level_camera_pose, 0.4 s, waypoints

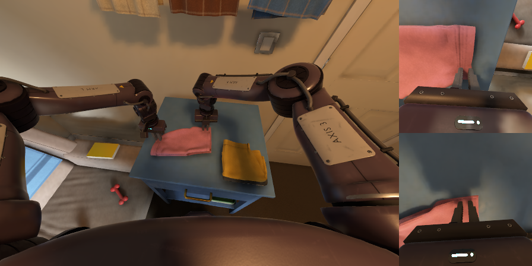R 33 567 461, 0 100 0, 100 0 -2, 12. L -213 565 394, 1 100 0, -99 1 12, 12. Base. Camera 583, 0 80 60, 100 0 0
R508642365500600500600500498012 L447641348501600500401501512012 B500500500

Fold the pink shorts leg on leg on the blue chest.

R508641365499600500600501498012 L447641348500600500401500511012
